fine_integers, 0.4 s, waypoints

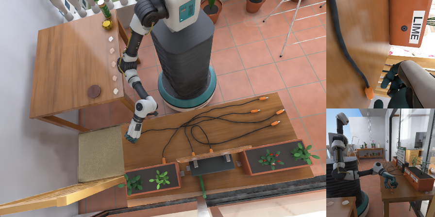R 403 -587 28, -25 -72 -64, 94 -33 0, 12, tips 17 28 106, 18 66 108, 6 43 74, -10 41 66, -21 39 59. Base. Camera 748 -345 1020, -36 1 -93, 46 87 -17
40309,-58674,2792,20156,14374,-9441,1179,1709,2801,10649,1760,6623,10776,643,4337,7445,-1008,4068,6611,-2110,3930,5923,0,0,0

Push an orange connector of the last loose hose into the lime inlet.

40365,-58756,481,20143,14344,-9395,1190,1712,2795,10650,1763,6603,10767,605,4372,7370,-1011,4067,6611,-2148,3934,5885,3,-5,0
